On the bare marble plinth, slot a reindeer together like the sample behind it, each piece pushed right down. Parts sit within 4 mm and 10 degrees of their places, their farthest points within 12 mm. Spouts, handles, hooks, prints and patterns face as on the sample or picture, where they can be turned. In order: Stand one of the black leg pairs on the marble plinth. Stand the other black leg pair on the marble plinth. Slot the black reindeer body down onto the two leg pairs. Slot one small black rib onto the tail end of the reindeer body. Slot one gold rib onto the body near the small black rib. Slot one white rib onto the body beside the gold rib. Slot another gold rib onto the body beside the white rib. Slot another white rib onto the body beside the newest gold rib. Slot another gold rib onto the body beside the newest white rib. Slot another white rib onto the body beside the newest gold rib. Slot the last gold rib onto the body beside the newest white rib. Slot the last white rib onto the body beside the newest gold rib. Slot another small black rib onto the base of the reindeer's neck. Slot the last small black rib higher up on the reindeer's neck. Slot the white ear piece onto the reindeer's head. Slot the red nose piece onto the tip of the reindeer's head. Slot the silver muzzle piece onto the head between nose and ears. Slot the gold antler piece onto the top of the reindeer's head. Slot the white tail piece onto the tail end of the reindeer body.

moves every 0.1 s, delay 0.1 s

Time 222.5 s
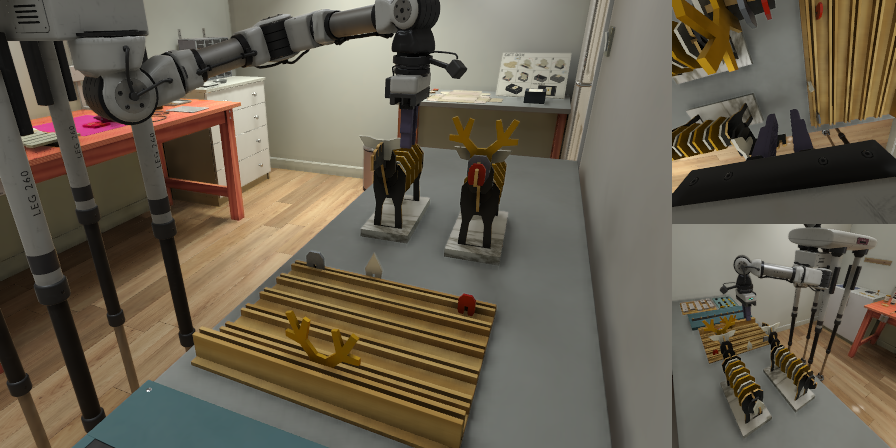C525 R536559452499600500461500408019e473512511

R519521456500501499500
R517526458500501499500
R516531461500502499500
R515536465
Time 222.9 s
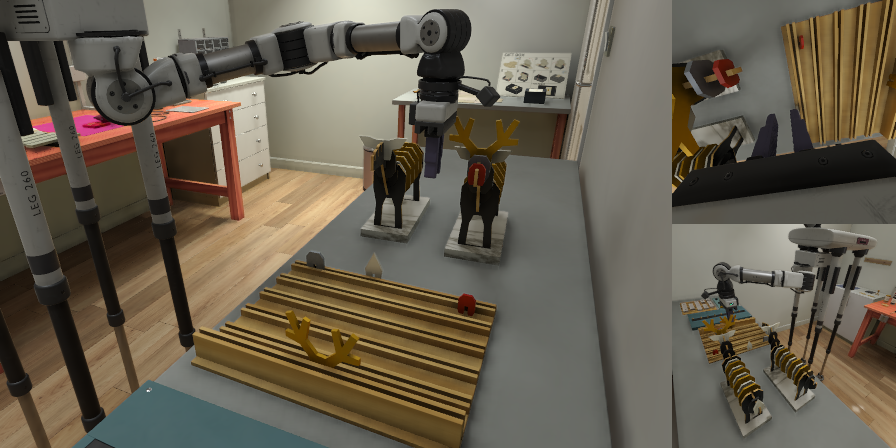C525 R543570433499600501459500409019e482517495

R514540469500501499500
R512543473
R511544476500501500500
R509544480
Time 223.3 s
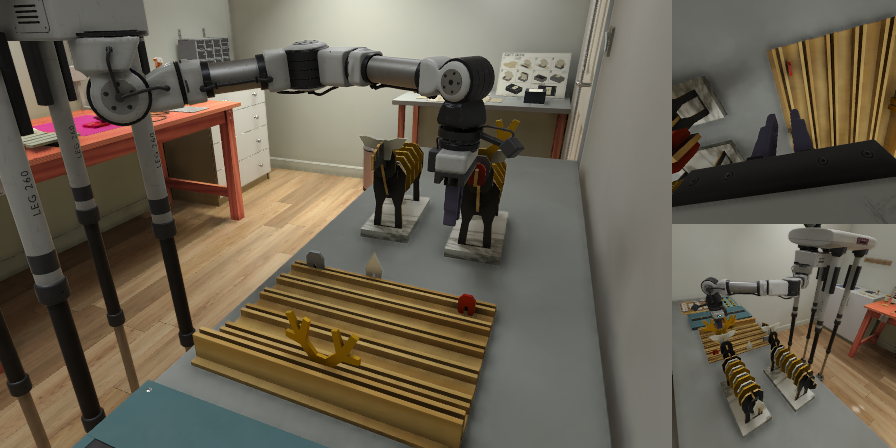C525 R549587420499600501457501410019e487527482

R507543485500501499500
R504536491
R502528496
R501519498
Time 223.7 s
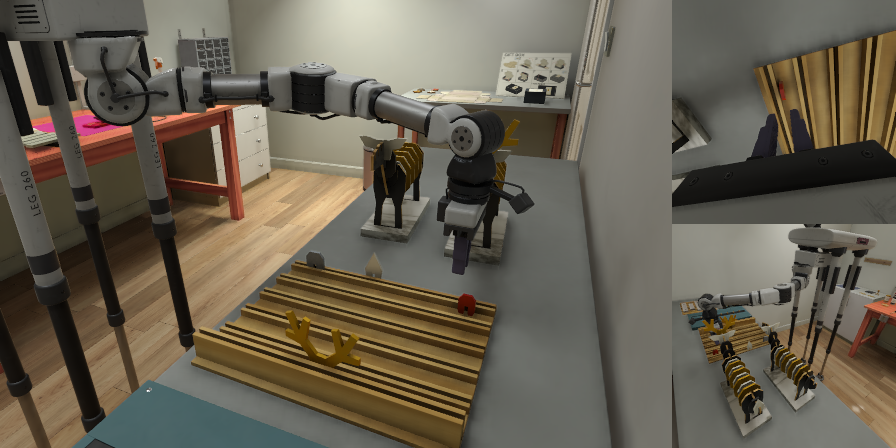C525 R552604414499600501456501410019e488535476

R501512499
R500506500
hold
hold
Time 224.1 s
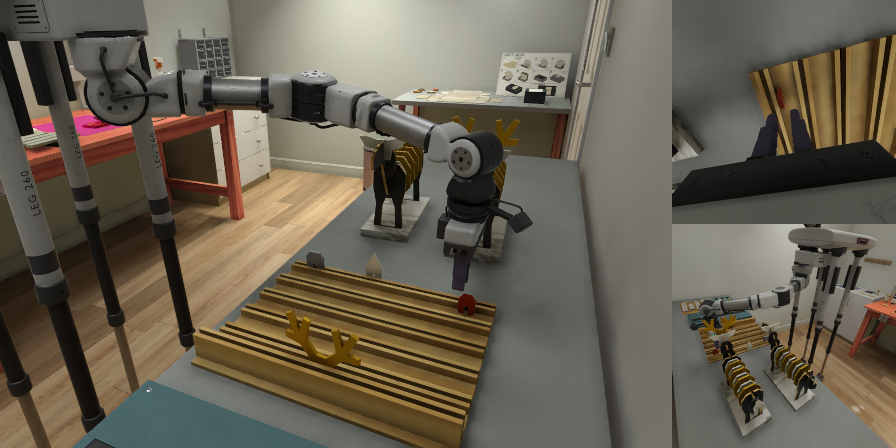C525 R552609414500600501456501410019e488537475

hold
R501505501499501500500
R501511502
R500518502499500501500
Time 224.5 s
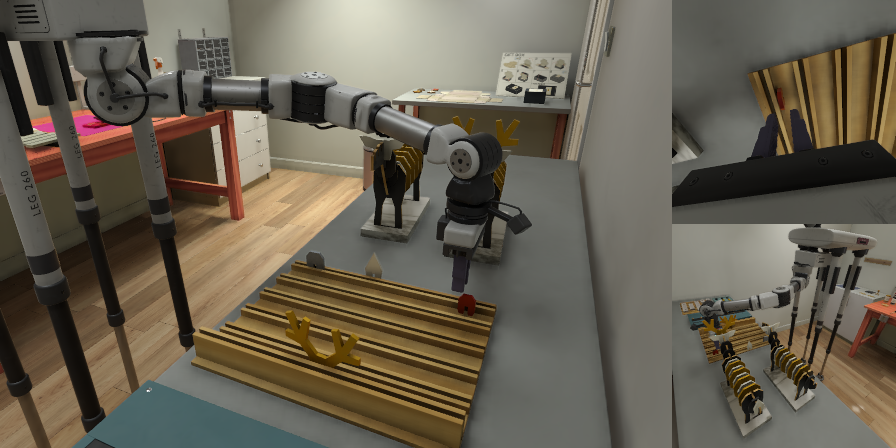C525 R552611414500600500455500411019e488538475

R500521500
R500517499
R500510500
R500505501
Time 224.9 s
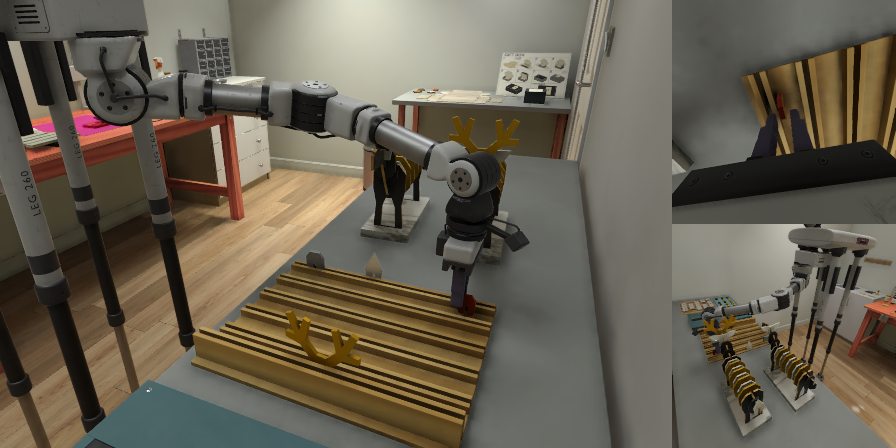C525 R552618414499600500455499410019e488542474

hold
R500500500
R500500499500500500481
hold
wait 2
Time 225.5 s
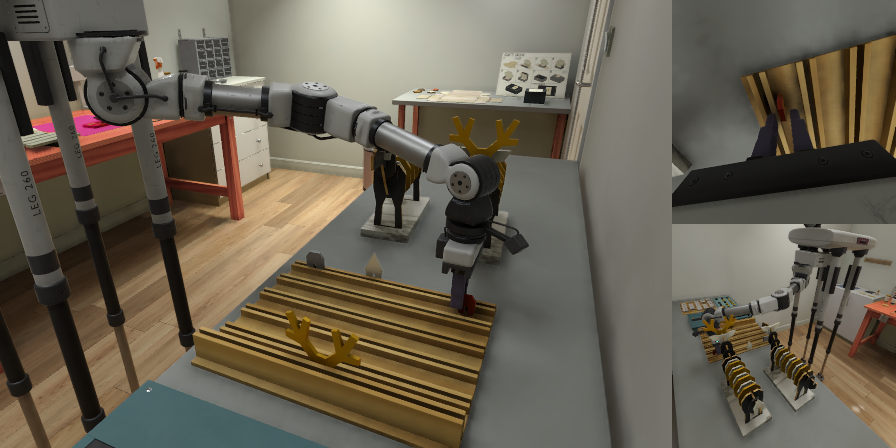C525 R552619414499600500455499410019e488542474

hold
hold
hold
hold
R500489501
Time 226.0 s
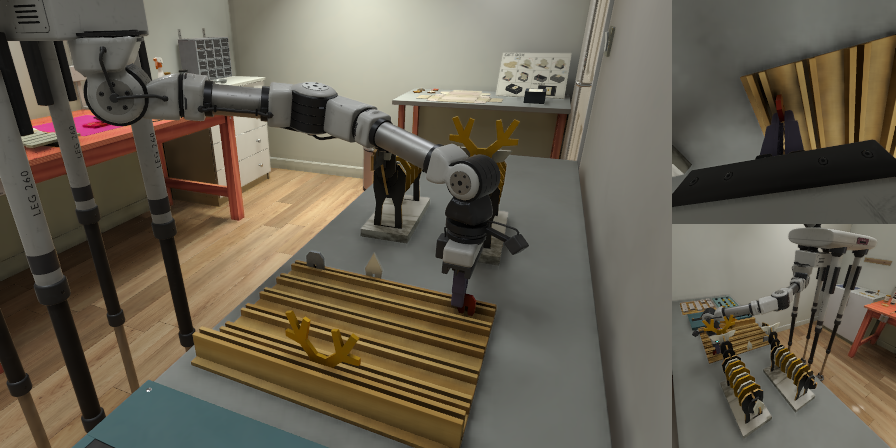C525 R552619414499600500455499410005e488542474

R499478502
R495467507
R491461513
R485459522500499500500e494481533
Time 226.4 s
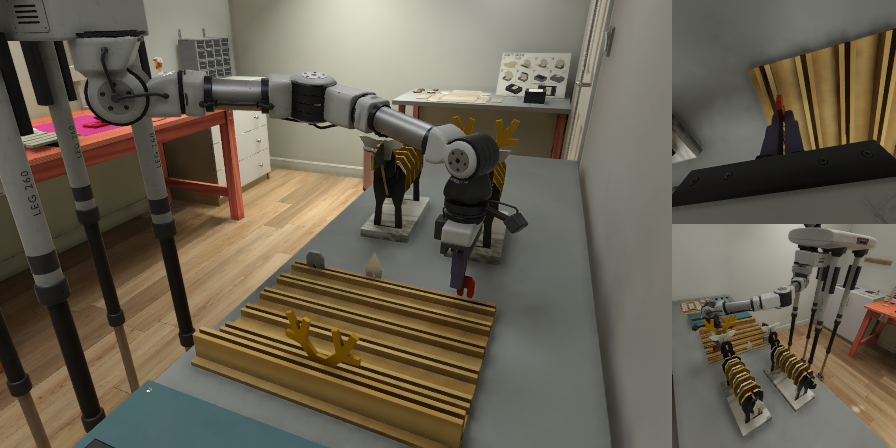C525 R550606417500600500456500410005e487535480

R480462529500498500500
R477464533
R476465534500498501500
R476466535
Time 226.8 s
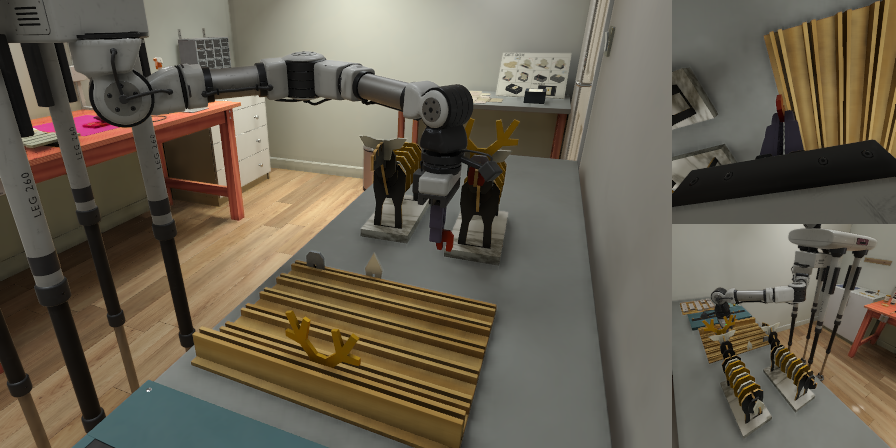C525 R541590431500600500458500409005e481526499

R476467535500499501500
R476466535500498501500
R475466535
R476466535500498501500
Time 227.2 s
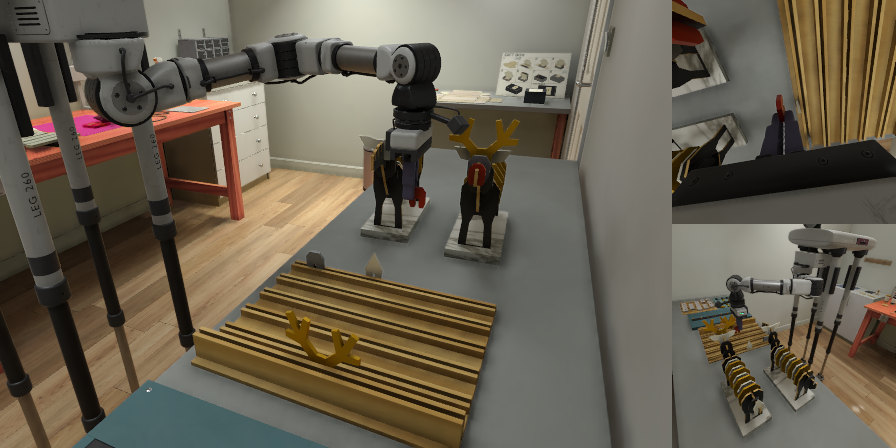C525 R530575446500600499460499408005e471518514

R476466535
R476467534500498501500
R477468533
R480472530
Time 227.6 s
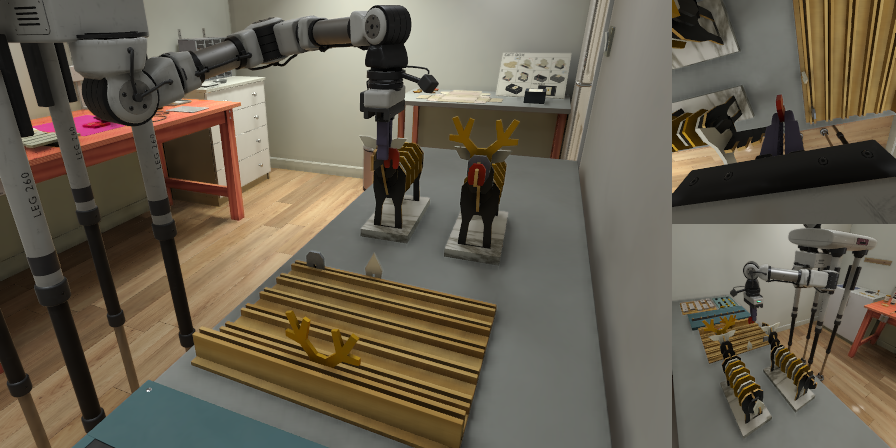C525 R520560461499600499462499407005e459510526

R483479525500499500500
R488490518
R492499511
R496505505
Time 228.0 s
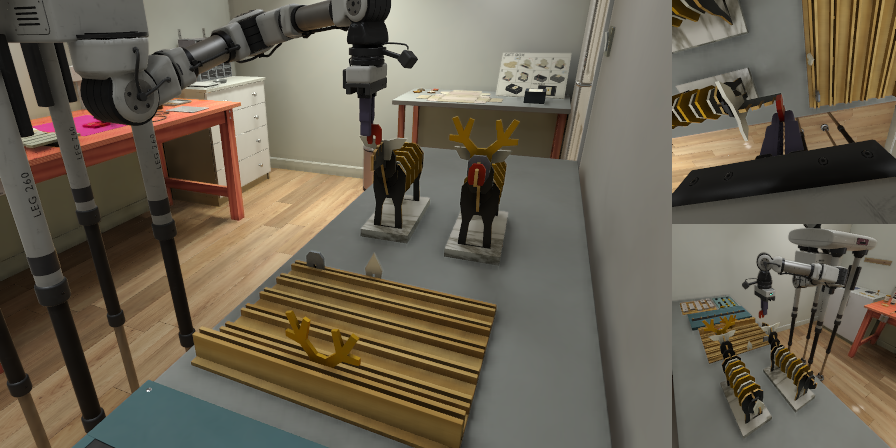C525 R514555469500600499463499407005e451508532

R499506502
R501506500
R501505499
R500503500
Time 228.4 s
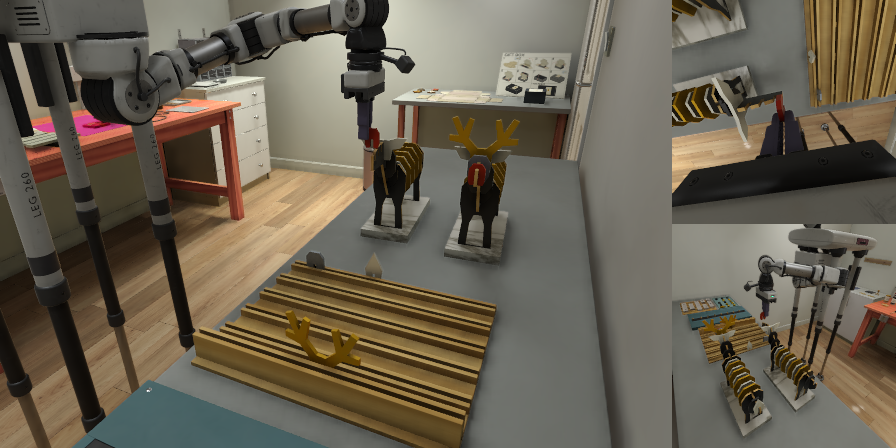C525 R514557469499600499463499407005e451509533

hold
R500500500
hold
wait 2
R501502499500499500500
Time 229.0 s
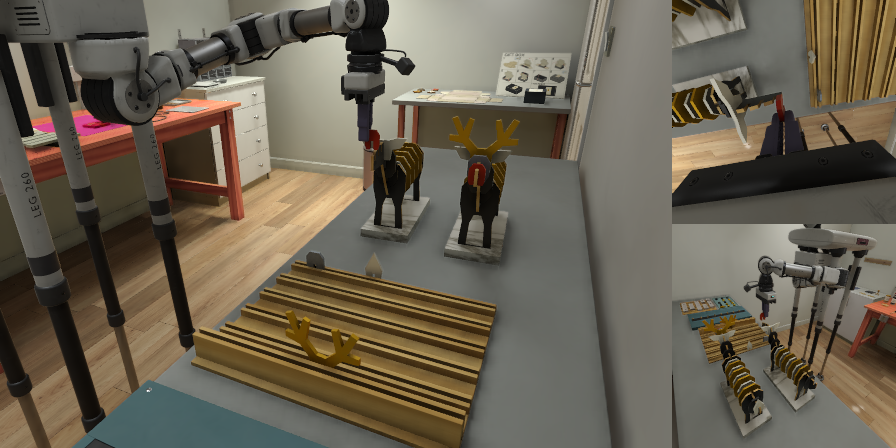C525 R514558469499600499463499407005e451510533

R501505498
R501509498501499500500
R501512500e503508501
R501511502
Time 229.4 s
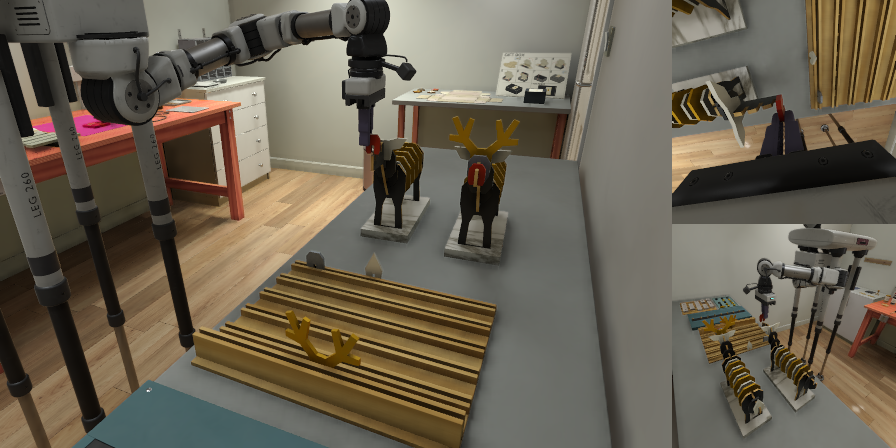C525 R514561469499600500464500407005e452511533

R501509504
R502512506
R503514507
R503515508
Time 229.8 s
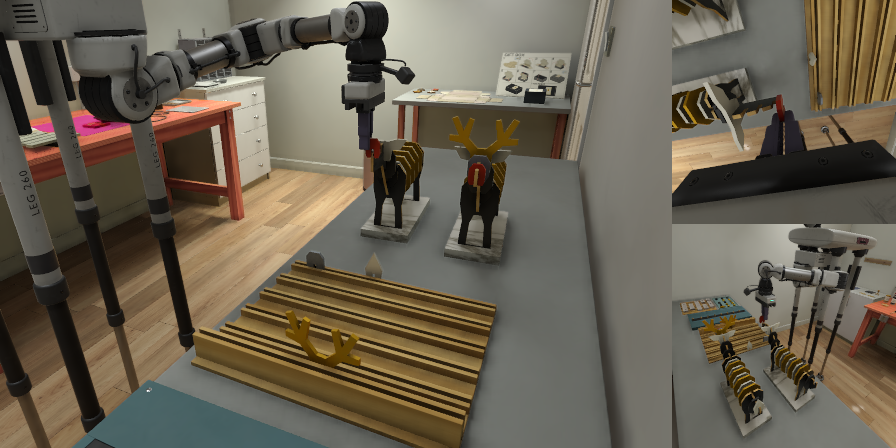C525 R514562469500600498463498407005e451513533

R503516508
hold
hold
hold
R503509507
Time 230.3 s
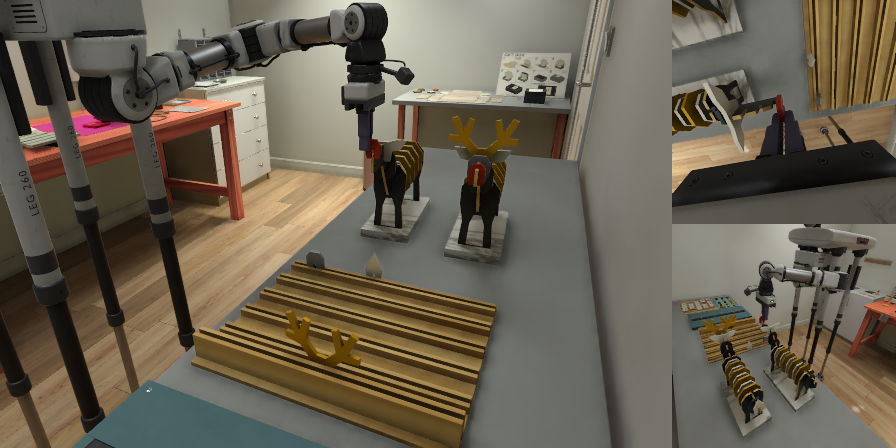C525 R514562468501600497463497407005e451514534

R502504505
R501500503
R500497501
R499497501
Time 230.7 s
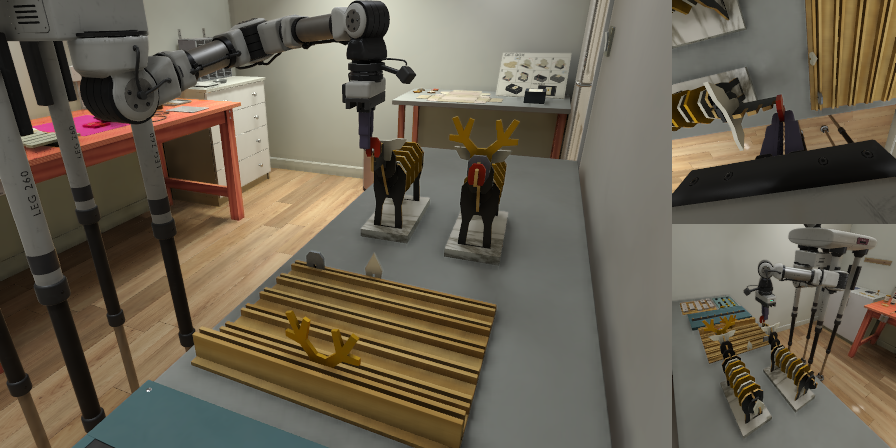C525 R514561469500600500464500407005e451512533

R499497501
R500497500
hold
R500500500
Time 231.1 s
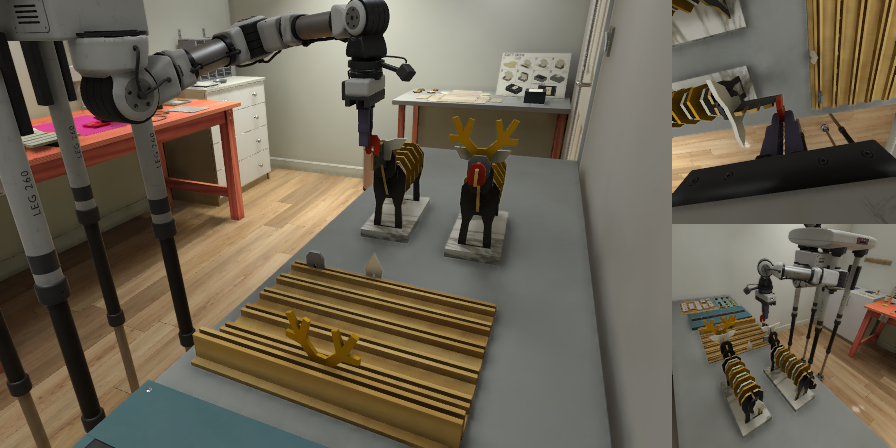C525 R514560469499600500464500407005e451511533

hold
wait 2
R500501500
R500502501
R500504502501501500500
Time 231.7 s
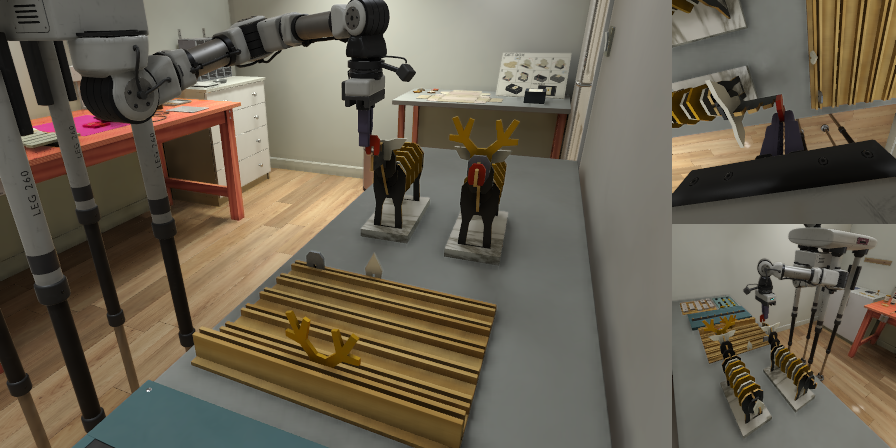C525 R514561469499600500464500407005e451511533

R500506502
R501508502500500500500
R502508503
R502510505
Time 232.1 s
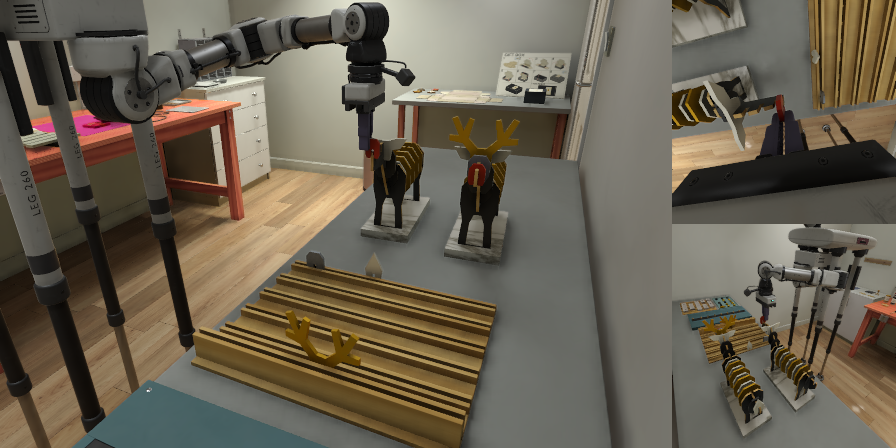C525 R514563470500600500464500407005e451512533

R502511505
R502509504
R501507503
R501505503
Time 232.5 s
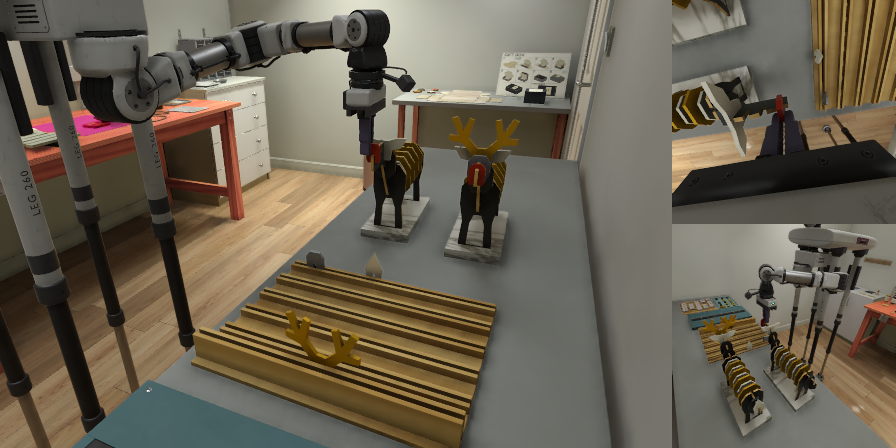C525 R514566471500600500464500407005e451514534

hold
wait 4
R501503502
R501504502
R501507503
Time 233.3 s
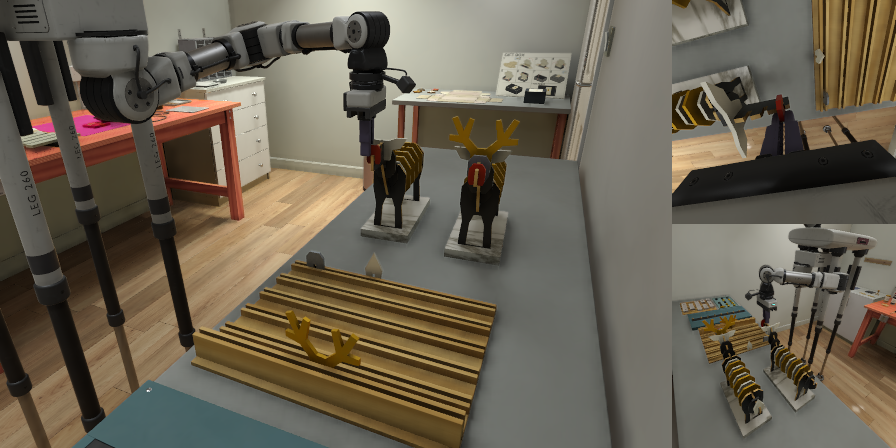C525 R515566472500600500464500407005e451514534

R501509504
hold
R501505503
hold
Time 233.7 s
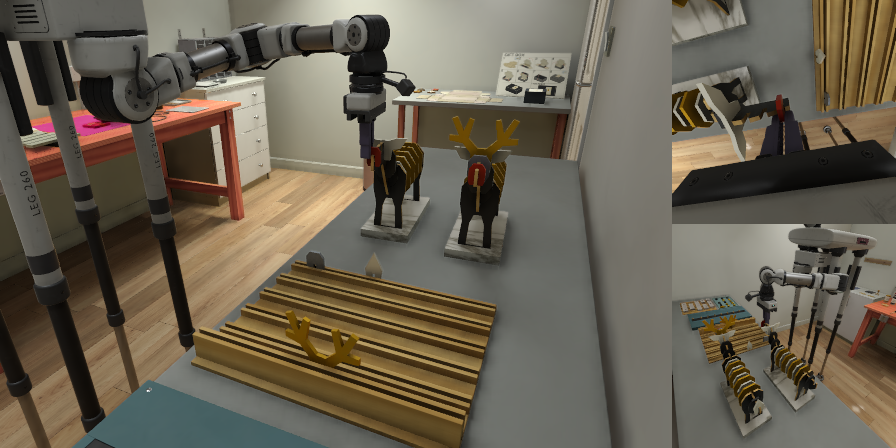C525 R515567472500600500463500407005e450515534

hold
R501507503
R501509503
R501509503
R501509503
R501508503
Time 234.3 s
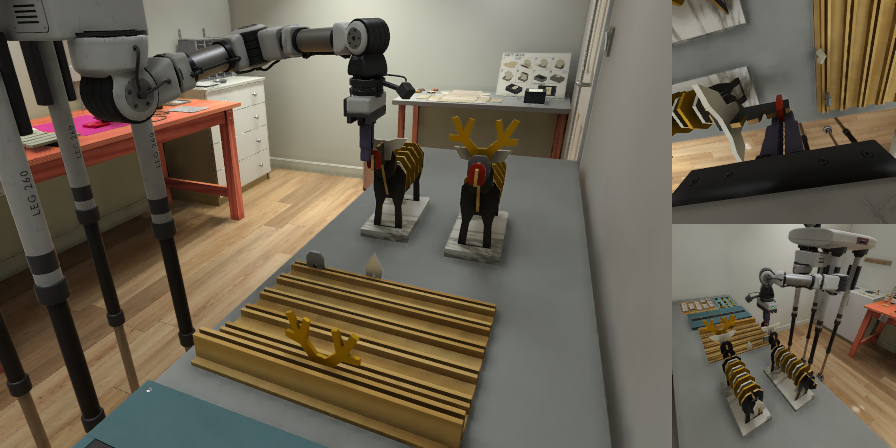C525 R515569472500600500463500407005e451516534

R501508504
hold
hold
R501505502
R500503501
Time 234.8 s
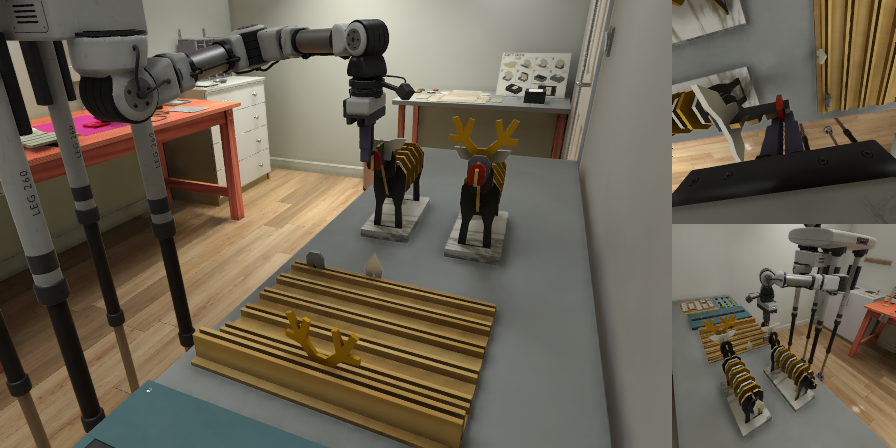C525 R515569472500600500463500407005e450516535

R500502500
hold
hold
R501503501501500500510
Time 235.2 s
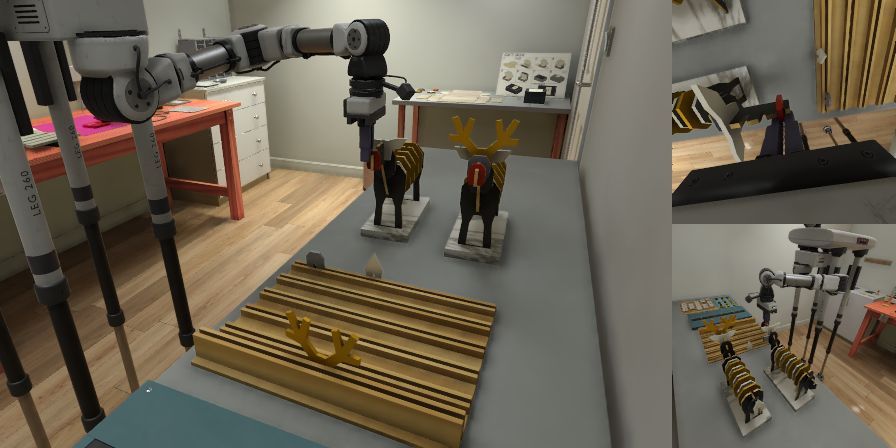C525 R515569472500600500464500407005e451515534

R501503501501500500508
hold
hold
R500498500
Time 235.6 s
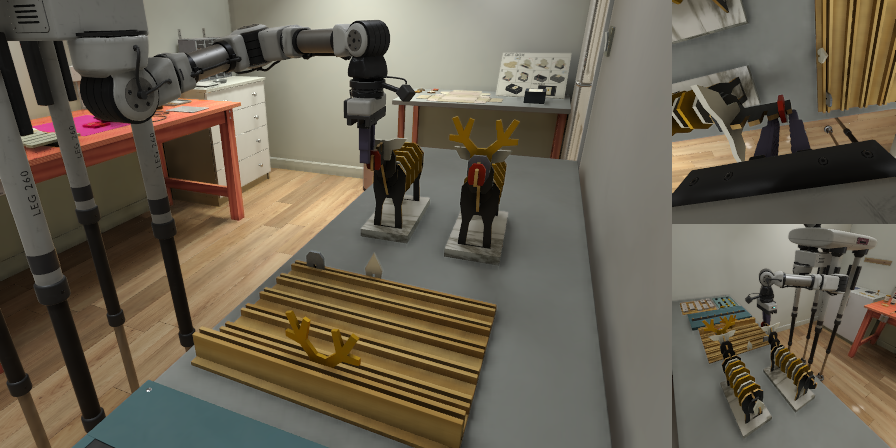C525 R515570472500600501464501407014e451516534

R499484499
R497473498
R485479491
R472492483499501500506
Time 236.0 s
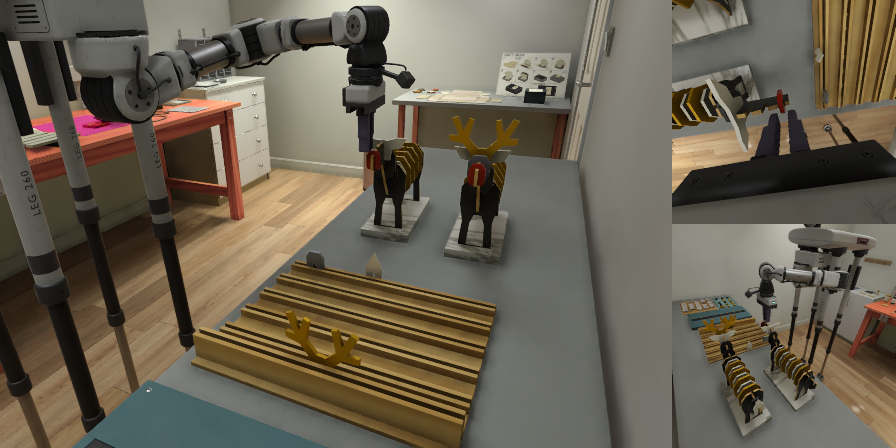C525 R512562470500600501464501407013e450511534

R464510478499502500500
R462526477500502500500
R463535478500502501500
R466538479500503501500
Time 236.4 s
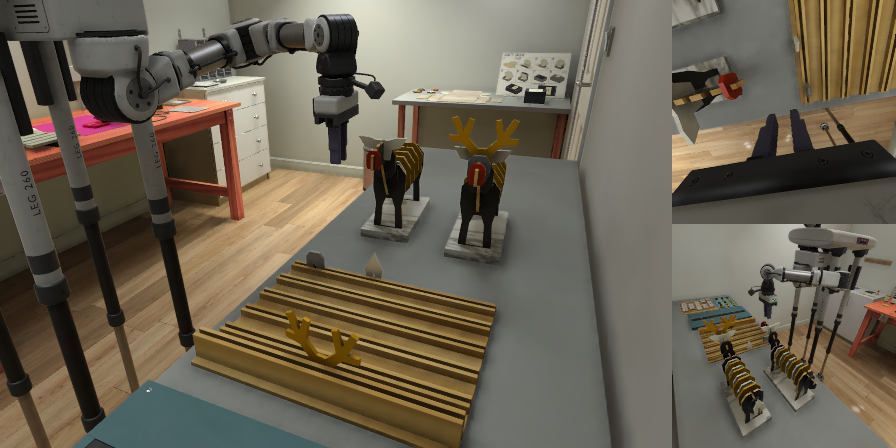C525 R496571460500600501461501408019e448514536

R470543482e505522501
R475546485499502500500
R482548489
R488547493
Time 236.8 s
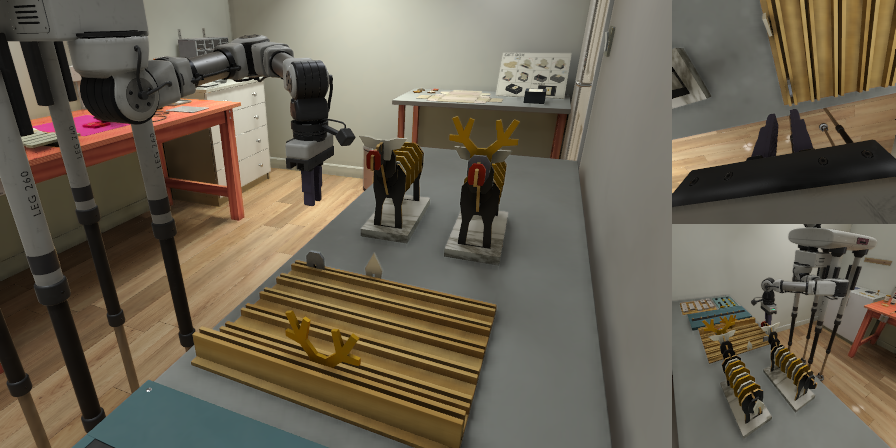C525 R485590454500600500458500409019e450523536

R493540496
R498532498
R500522499500501500500
R500513500
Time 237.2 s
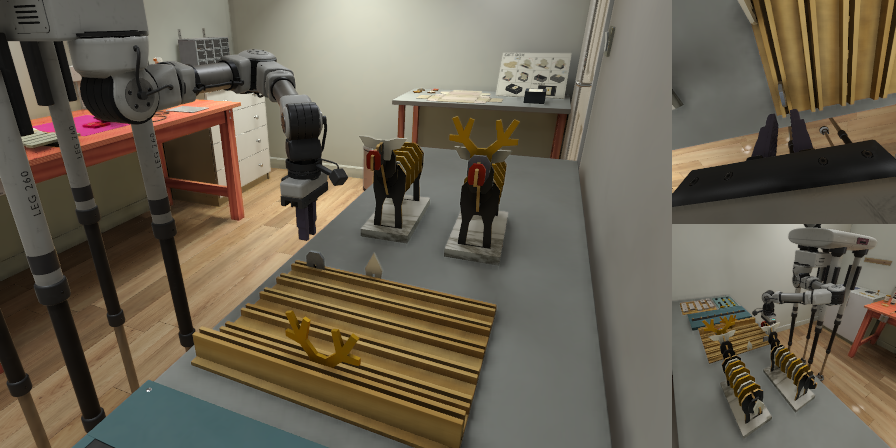C525 R483605452500600500458500409019e452530535

hold
R500501500
hold
R500500500
hold
R501504500
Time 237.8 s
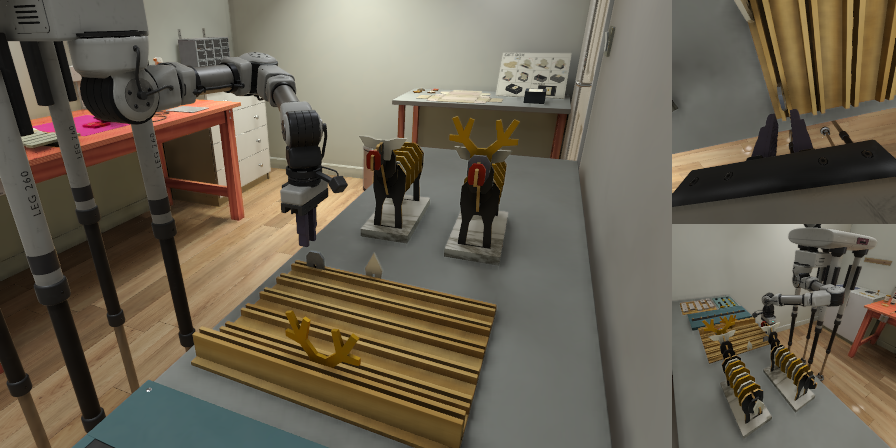C525 R483606452500600500457500410019e452531535

R501509500
R500515500
R500519500
R500520500500499500500
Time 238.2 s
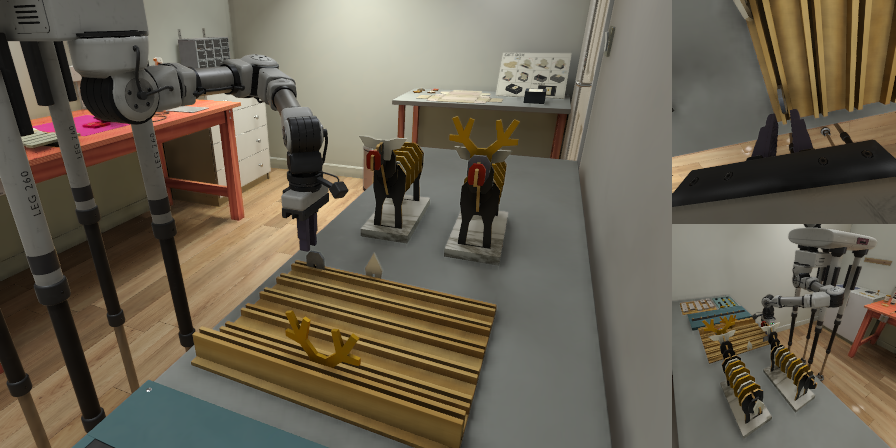C525 R483611452500600500457500410019e453534535

R500518500
R500513500
R500508500
hold
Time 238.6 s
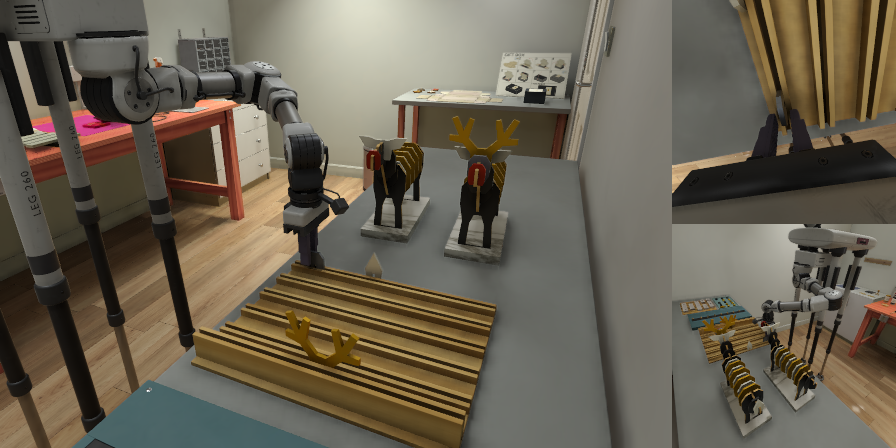C525 R483618452499600500458500409019e453537534

hold
R500500500500500500481
hold
hold
hold
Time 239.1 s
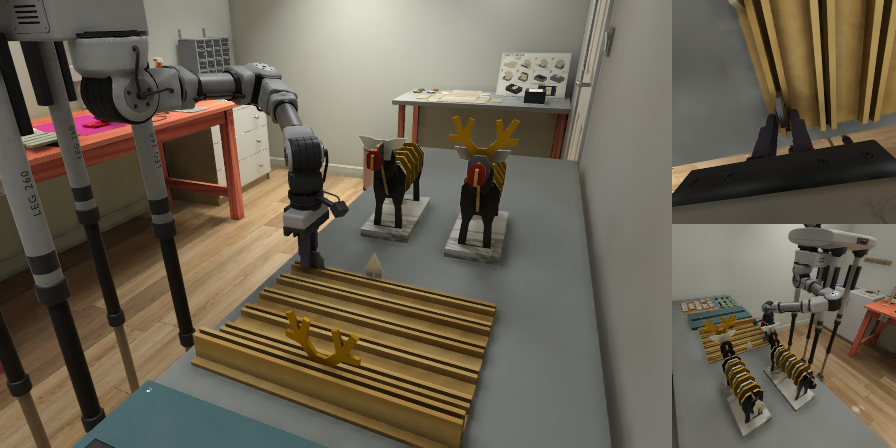C525 R483619452499600500458500409017e453537534

hold
hold
hold
hold
R500489500
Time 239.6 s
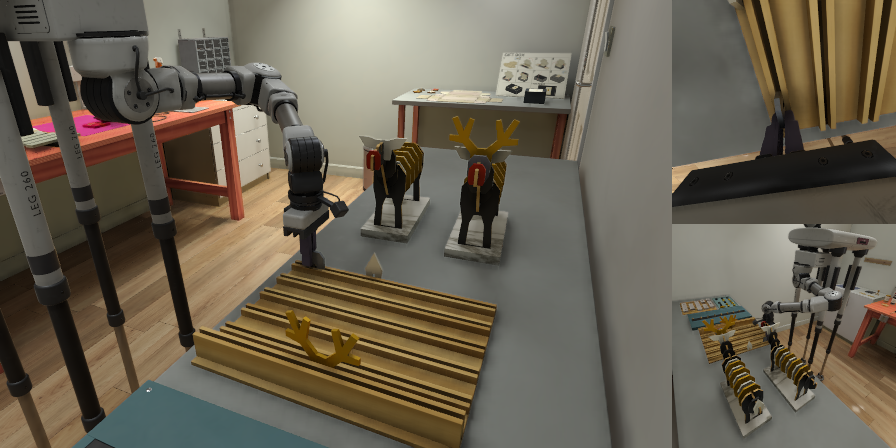C525 R483619452499600500458500409005e453537534

R500477500e498490502
R500465500e497485503
R501456500
R502450501
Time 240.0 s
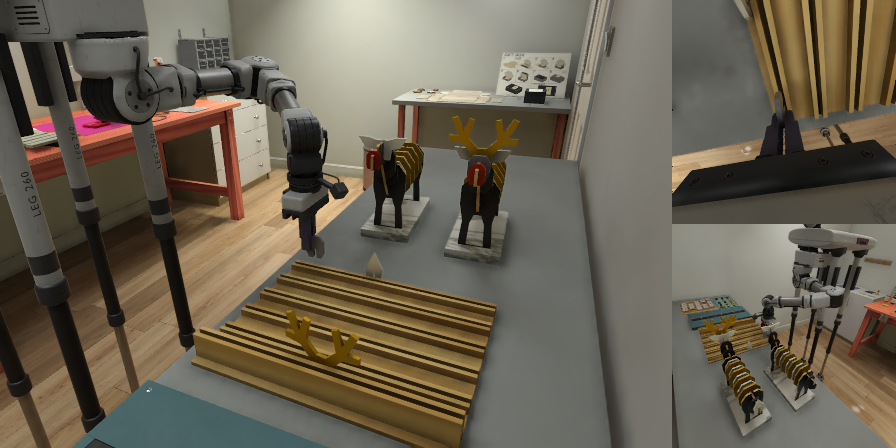C525 R484604452500600500458500409005e452531535

R505447503
R510447507500499501500
R515449510
R521452514500499500500
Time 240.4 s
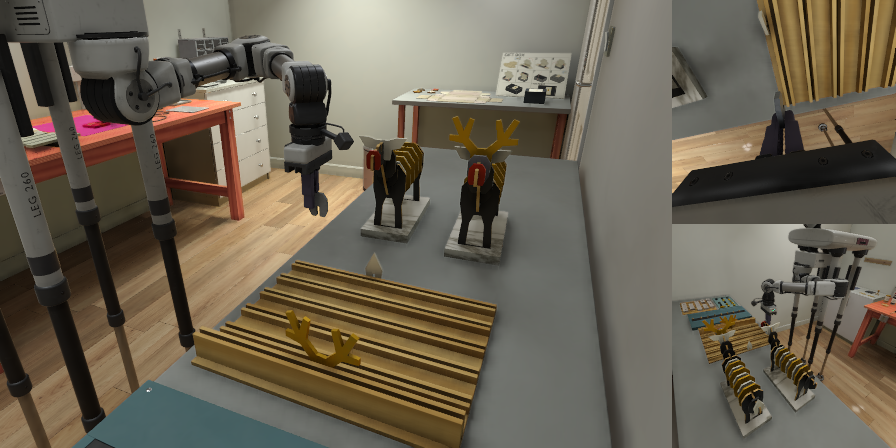C525 R488581455499600500459500409005e449518536

R526454517500499500500
R529458519500498500500e497485499
R532461521500498500500e500489498
R533463522500498500500
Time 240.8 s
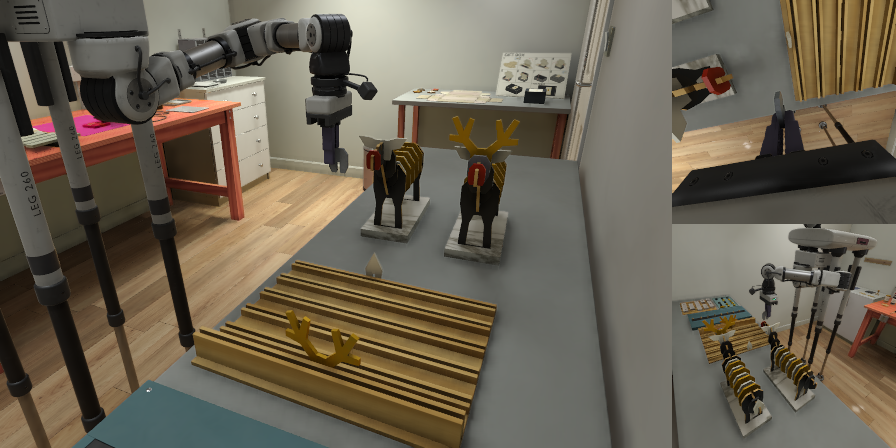C525 R500562463499600500461499408005e447511536

R533466522500498500500
R531473521501498500500
R528483518
R519498512
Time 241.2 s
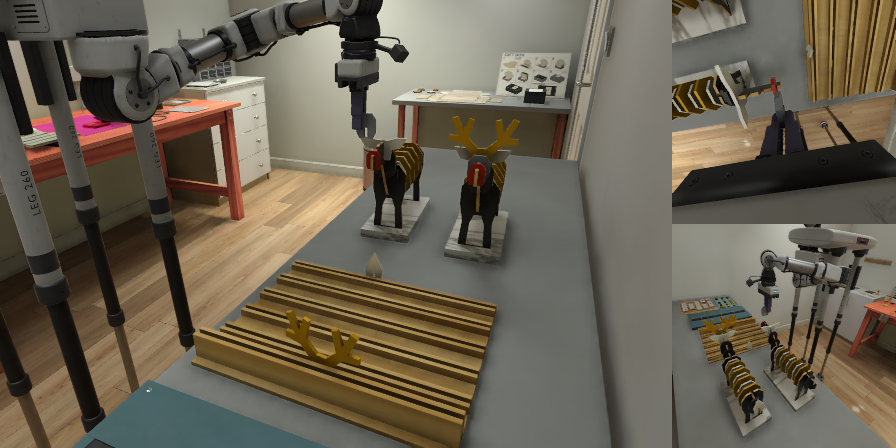C525 R513551472499600500464499407005e449507533

R509510506
R503512502
R501509500
R500506500
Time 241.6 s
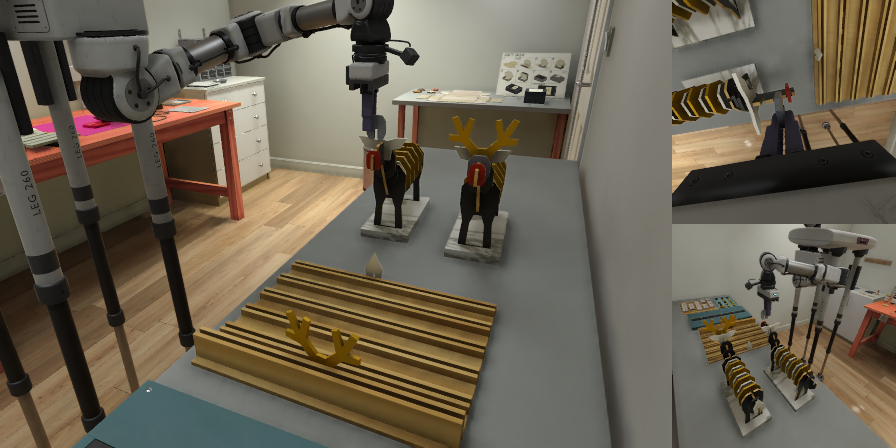C525 R516555474499600500464500407005e450509533

R500505500
R500503500
hold
hold
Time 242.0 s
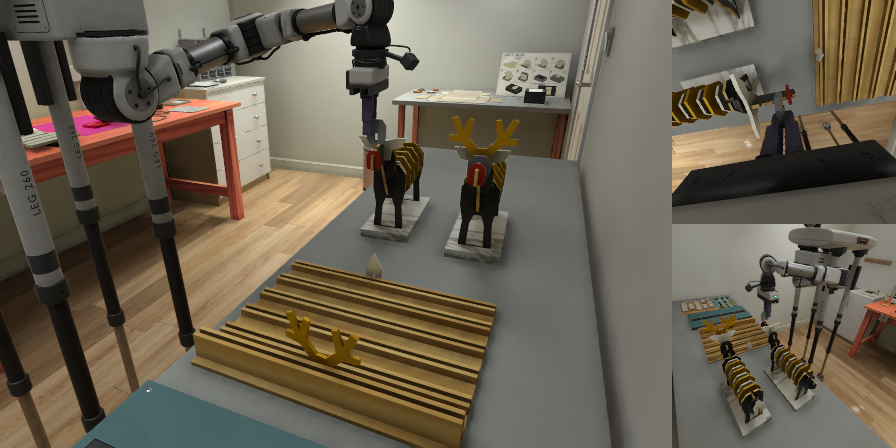C525 R516556474499600500464500407005e450510533

R499502500500499499500
R499504501
R500508501
R501512501
R501513502
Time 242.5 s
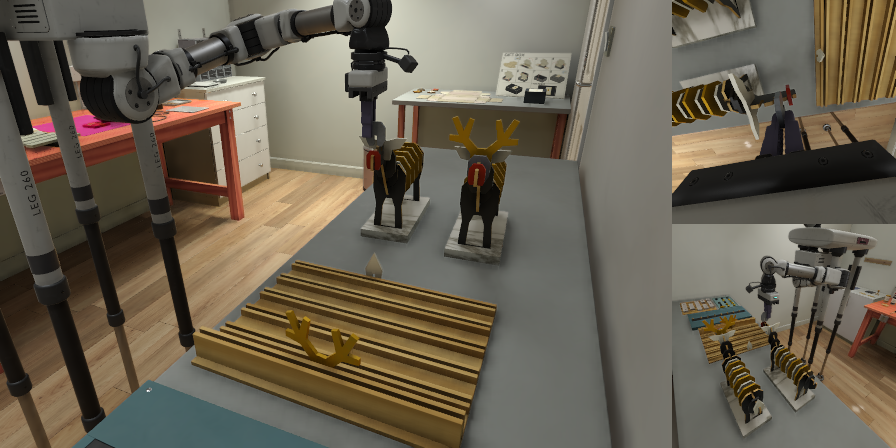C525 R516558474500600500464500407005e450511534

R501511504
R502511506
R503514506
R502513505
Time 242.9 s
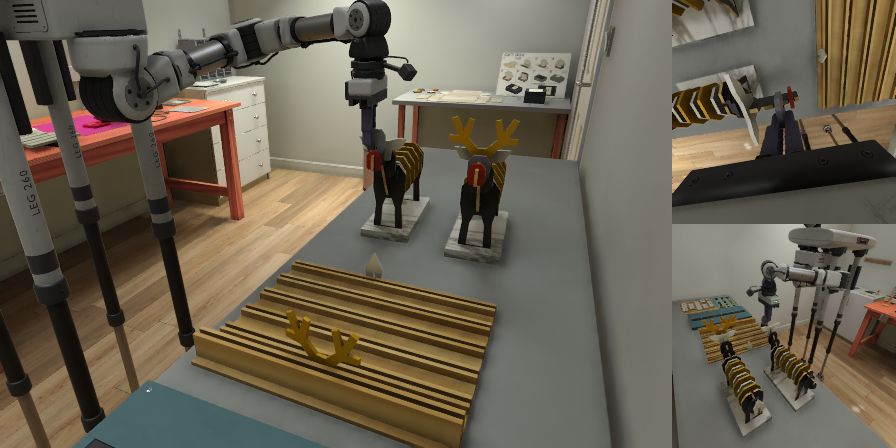C525 R516562475500600499464500407005e449513535

R501509504
R501506503
R501505503
hold
